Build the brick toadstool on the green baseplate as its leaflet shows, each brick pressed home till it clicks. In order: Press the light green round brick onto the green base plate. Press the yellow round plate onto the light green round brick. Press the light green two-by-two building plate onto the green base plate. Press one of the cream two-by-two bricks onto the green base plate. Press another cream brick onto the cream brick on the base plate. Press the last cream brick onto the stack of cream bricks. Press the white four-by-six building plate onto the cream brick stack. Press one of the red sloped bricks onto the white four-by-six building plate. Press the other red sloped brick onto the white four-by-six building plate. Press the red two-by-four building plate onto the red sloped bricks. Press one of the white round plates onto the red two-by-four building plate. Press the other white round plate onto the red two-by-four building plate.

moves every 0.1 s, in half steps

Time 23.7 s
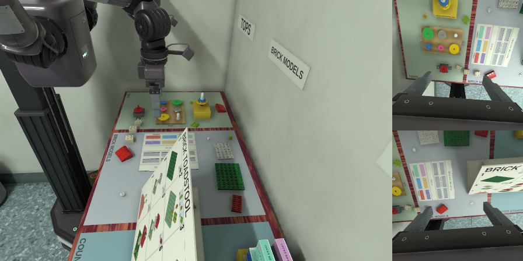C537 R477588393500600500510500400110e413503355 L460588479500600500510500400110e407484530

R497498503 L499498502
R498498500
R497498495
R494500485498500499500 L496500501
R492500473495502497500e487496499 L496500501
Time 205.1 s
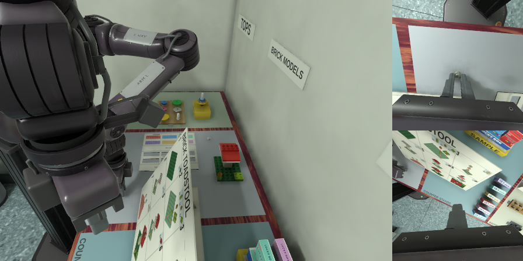C537 R472576291500600500563500422000e396500291 L446660370500600500492500600013e492554414

L498510502
L500506502
L500502502
hold
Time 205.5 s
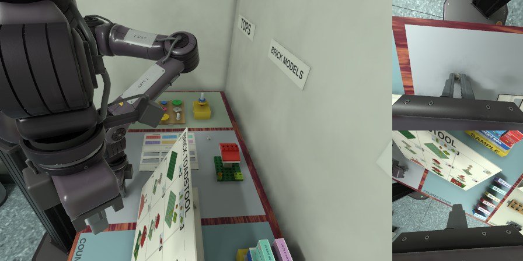C537 R472576291500600500563500422000e396500291 L446661370500600500492500600013e492555414

hold
L498500502500500500487
hold
hold
hold
L500500502
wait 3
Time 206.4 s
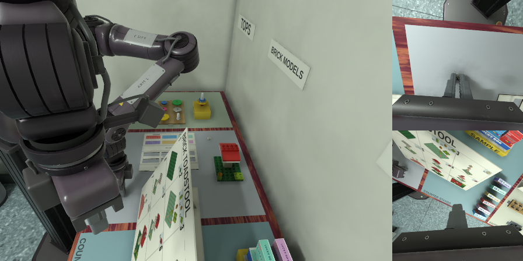C537 R472576291500600500563500422000e396500291 L446661370500600500492500600008e492555414

L500472502
L501440504e504456515
L510414516e507436535
L519400531e505432557
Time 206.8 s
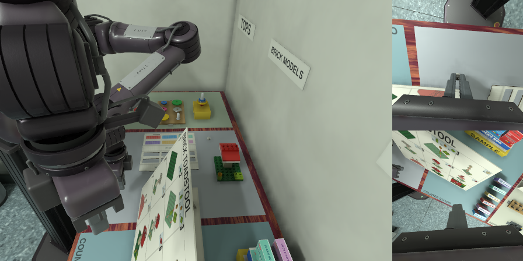C537 R472576291500600500563500422000e396500291 L447650371500600500492500600008e493546418

L534408552e508436592
L550424571
L561448587
L568468594
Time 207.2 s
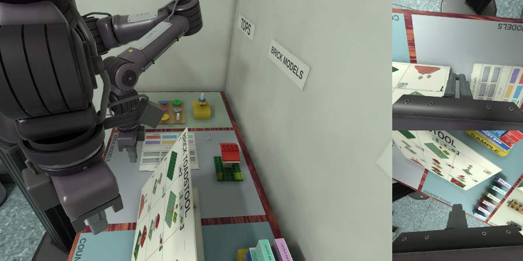C537 R472576291500600500563500422000e396500290 L458633386500600500492500600008e493535443

L575482593
L581488588
L589490575e452514610
L598490562e457512578
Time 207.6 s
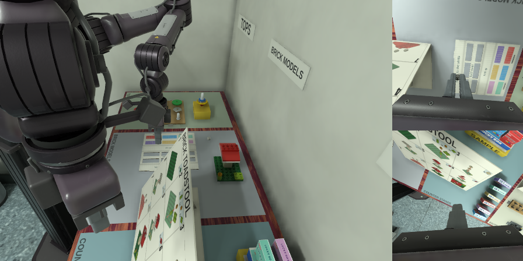C537 R472576292500600500563500422000e396500291 L474630403500600499492500600008e484538474

L608488547e472512546
L612490532e489504517
L615490516e506492489
L617490504e519488469
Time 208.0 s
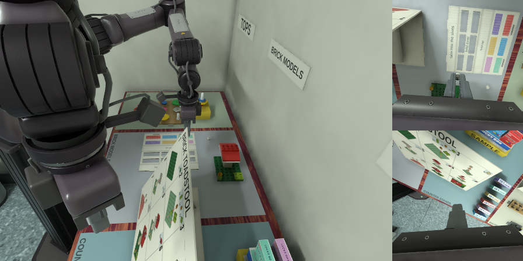C537 R472576292500600500563500422000e396500291 L501628412499600500492500600008e480539480

L618492496e528486454
L614498494
L598510495
L576522496
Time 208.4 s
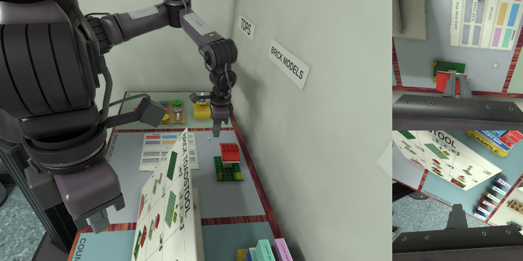C537 R472576292500600500563500422000e396500291 L524628412500600500492500600008e486537470

L543532497
L512534498
L498520500
hold
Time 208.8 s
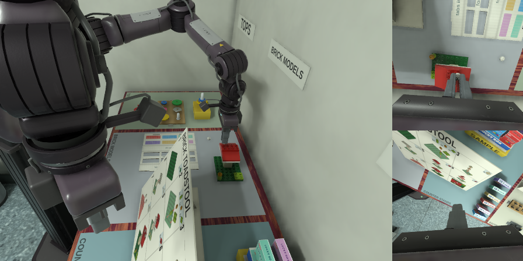C537 R472576292500600500563500422000e396500290 L532635412500600500492500600008e488539466

L496500499
hold
hold
hold
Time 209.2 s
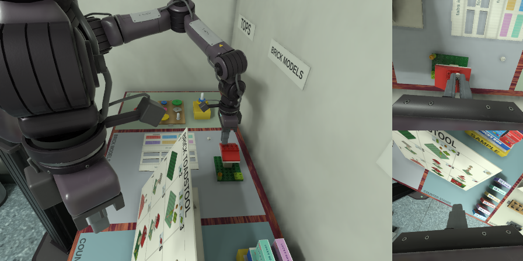C537 R472576292500600500563500422000e396500291 L532635412500600500492500600008e488540466

L496496497
L494496497
hold
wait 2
L498498498
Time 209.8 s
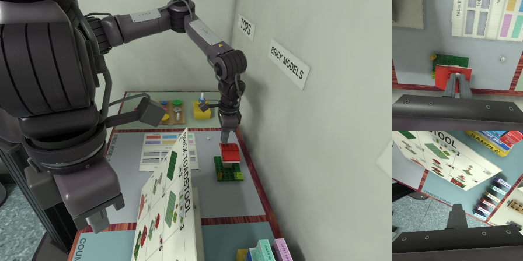C537 R472576292500600500563500422000e396500291 L532635411500600500492500600008e488539466

L497500495
L497502495
L498504498
L498506500
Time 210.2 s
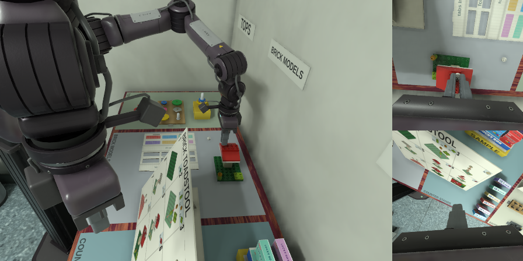C537 R472576292500600500563500422000e396500291 L532635410500600500492500600008e489540465

L498506502
L496506501
L496504501
L496502499
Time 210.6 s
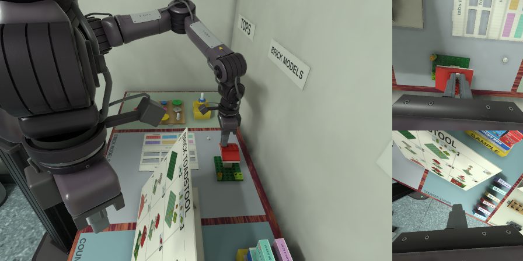C537 R472576292500600500563500422000e396500290 L532637411501600500492500600008e489540465

hold
hold
L496508501
L496512501
L496510501
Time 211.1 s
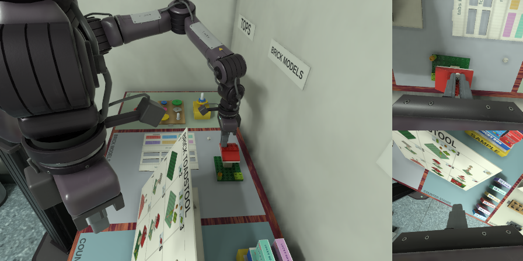C537 R472576292500600500563500422000e396500290 L532637411501600500492500600008e489541465

hold
L498504502
L498500500
hold
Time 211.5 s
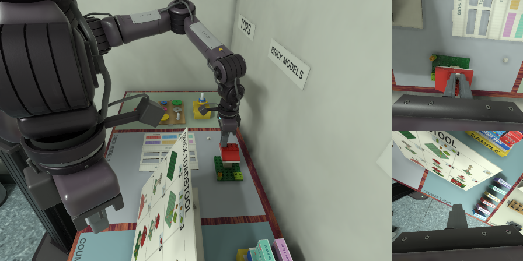C537 R472576292500600500563500422000e396500291 L532637411500600500492500600008e489541465

hold
hold
L498500502500500500510
hold
hold
